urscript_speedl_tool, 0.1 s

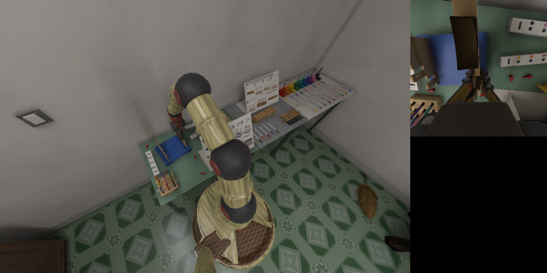R -179 853 587, 0 100 1, 78 0 62, 5. Camera 969, 0 82 57, 100 0 0

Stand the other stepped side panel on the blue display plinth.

speedl(in_tool([0.002, -0.007, 0.023, 0.00, 0.00, 0.00]), a=5)
rq_move(255)
